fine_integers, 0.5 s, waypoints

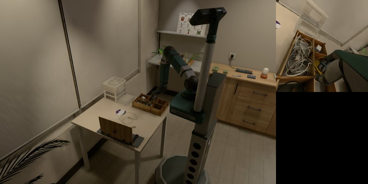R 482 -197 92, 1 2 -100, 88 -48 0, 18, tips 15 30 124, 23 63 125, 6 63 125. Base. Camera -329 1239 1151, 50 -70 -51, -82 -58 0
48169,-19664,9152,-26893,-15998,-244,1771,1531,3043,12388,2347,6281,12528,638,6345,12510,0,0,0

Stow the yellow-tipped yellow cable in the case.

48178,-19666,9171,-26897,-16028,-226,481,1541,3605,12392,2354,5430,12543,638,5487,12523,7,-3,-3
